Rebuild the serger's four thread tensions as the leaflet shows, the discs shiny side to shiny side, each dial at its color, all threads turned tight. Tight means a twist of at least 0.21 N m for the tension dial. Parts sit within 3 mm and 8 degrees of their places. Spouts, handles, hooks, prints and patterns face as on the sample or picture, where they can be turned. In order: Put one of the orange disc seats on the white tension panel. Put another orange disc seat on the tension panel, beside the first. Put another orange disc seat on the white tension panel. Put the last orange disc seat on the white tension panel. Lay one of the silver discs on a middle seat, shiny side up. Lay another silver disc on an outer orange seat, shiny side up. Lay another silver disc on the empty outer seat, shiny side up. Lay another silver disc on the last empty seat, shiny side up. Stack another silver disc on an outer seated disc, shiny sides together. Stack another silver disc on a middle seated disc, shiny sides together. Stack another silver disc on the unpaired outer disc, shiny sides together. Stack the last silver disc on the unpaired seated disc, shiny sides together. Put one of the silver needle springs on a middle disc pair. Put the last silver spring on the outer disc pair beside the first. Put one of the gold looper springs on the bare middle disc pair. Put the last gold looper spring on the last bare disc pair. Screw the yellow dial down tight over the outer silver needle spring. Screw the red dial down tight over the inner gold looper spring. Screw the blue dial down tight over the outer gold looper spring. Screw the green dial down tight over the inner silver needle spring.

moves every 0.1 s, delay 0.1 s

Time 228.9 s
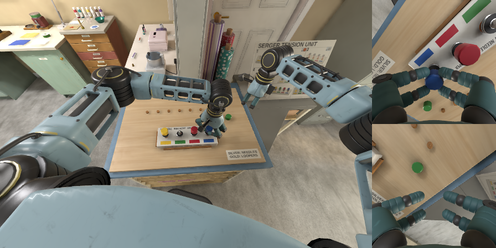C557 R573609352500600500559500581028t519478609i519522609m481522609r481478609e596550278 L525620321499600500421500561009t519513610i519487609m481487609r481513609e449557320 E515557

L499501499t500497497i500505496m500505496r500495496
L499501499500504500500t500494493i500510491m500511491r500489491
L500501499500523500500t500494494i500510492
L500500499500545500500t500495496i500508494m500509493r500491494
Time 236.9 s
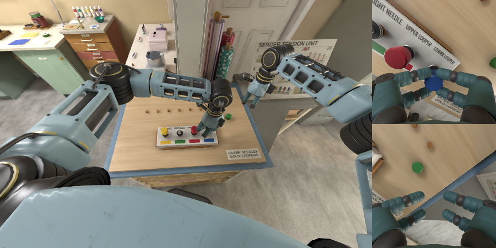C557 R573608352500600500559500581028t519478609i519522609m481522609r481478609e596550278 L525620321499600500588501547005t518511607i519489607m481490607r481511607e449554320 E515557

L499500499500568500500
L499500499500568500500
L499500499500568500500
L499499499500568500500e502495500
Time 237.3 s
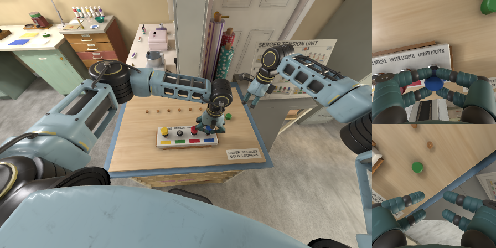C557 R573608352500600500559500581028t519478609i519522609m481522609r481478609e595550278 L525620321500600500594500466005t518511607i519489607m481490607r481511607e449554320 E515557

L499499499500568500500
L499500499500568500500
L499500499500569500500
L499500499499568501500
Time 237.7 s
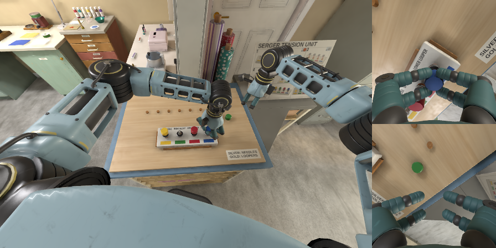C557 R573609352500600500559500581028t519478609i519522609m481522609r481478609e595551278 L525621321500600500539500408005t518511607i519489607m481490607r481511607e449553320 E515557

L499500499499568501500
L499500499500568500500
L499500499500568500500
L499500499500568500500
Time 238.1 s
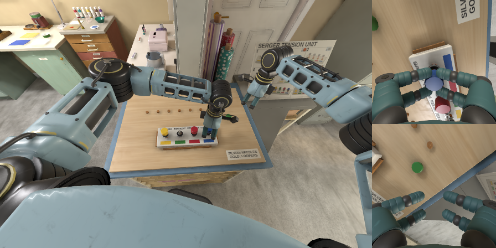C557 R573609352500600500559500581028t519478609i519522609m481522609r481478609e595550278 L525621321500600500458500409005t518511607i519490607m481490607r481511607e449552320 E515557

L499500499500568501500
L499500499499565501500i500512490m500512490
L499500499500546500500t500497497i500508493m500508493r500491493
L499500499500525500500t500503501i500500499m500499499r500500499
